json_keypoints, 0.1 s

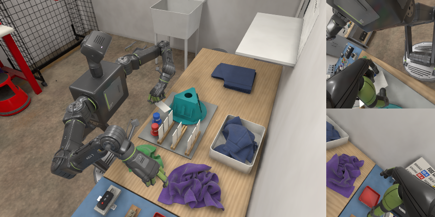R 530 -407 297, 0 0 -100, 100 0 0, 96, tips 15 -12 123, 24 105 124, 6 106 125, -10 40 70, -21 39 62. L 297 148 104, 16 -9 -98, 53 85 1, 26, tips 16 -19 107, 16 -77 107, 6 -45 63, -10 -43 56, -22 -42 51. Base. Camera 749 -730 1020, -31 64 -70, 92 40 -4
{"right": {"points": [530.4, -406.9, 417.1, 472.1, -406.7, 297.3, 588.1, -407.0, 297.0], "thumb": [15.1, -12.3, 123.0], "index": [23.9, 105.2, 124.4], "middle": [5.9, 106.2, 125.3], "ring": [-10.0, 39.6, 69.8], "little": [-20.9, 38.6, 61.9]}, "left": {"points": [277.1, 158.1, 222.0, 308.9, 167.4, 104.4, 284.5, 127.9, 103.8], "thumb": [16.2, -19.1, 106.6], "index": [16.1, -76.5, 107.4], "middle": [6.5, -44.6, 63.0], "ring": [-10.0, -42.8, 56.1], "little": [-22.0, -41.5, 51.1]}, "base": [0.0, 0.0, 0.000]}

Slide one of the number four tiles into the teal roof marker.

{"right": {"points": [523.6, -397.6, 419.3, 477.4, -398.2, 298.0, 576.3, -392.8, 300.8], "thumb": [15.1, 0.1, 124.1], "index": [23.8, 90.1, 125.6], "middle": [5.9, 93.8, 125.3], "ring": [-9.9, 40.0, 66.2], "little": [-21.3, 38.8, 59.2]}, "left": {"points": [279.7, 155.7, 231.2, 310.0, 154.3, 114.0, 292.4, 127.6, 114.1], "thumb": [16.1, -26.3, 104.4], "index": [17.3, -67.4, 104.9], "middle": [6.4, -44.9, 63.6], "ring": [-10.1, -42.9, 55.9], "little": [-21.4, -41.7, 51.6]}}
